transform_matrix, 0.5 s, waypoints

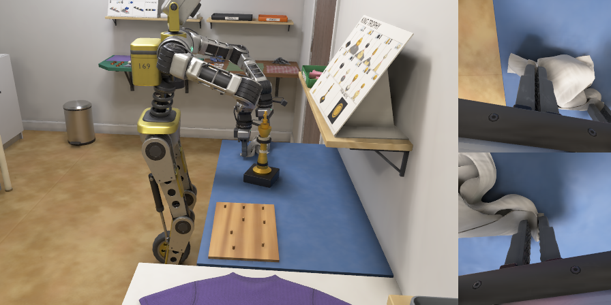R 340 -60 15, 4 0 -100, -16 -99 -1, 12. L 451 56 70, 14 -5 -99, -33 -95 0, 3. Base. Camera 204 -1715 751, 4 91 -41, 100 -3 2
right matrix: 0.987 -0.155 0.042 0.340 -0.156 -0.988 0.001 -0.060 0.041 -0.007 -0.999 0.015; gripper: 0.012
left matrix: 0.935 -0.327 0.137 0.451 -0.323 -0.945 -0.050 0.056 0.146 0.002 -0.989 0.070; gripper: 0.003
base: 0.000 0.000 0.000

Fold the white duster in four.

right matrix: 0.987 -0.154 0.041 0.339 -0.154 -0.988 -0.005 -0.061 0.041 -0.002 -0.999 0.012; gripper: 0.006
left matrix: 0.935 -0.328 0.137 0.451 -0.324 -0.945 -0.050 0.056 0.146 0.002 -0.989 0.070; gripper: 0.000
base: 0.000 0.000 0.001
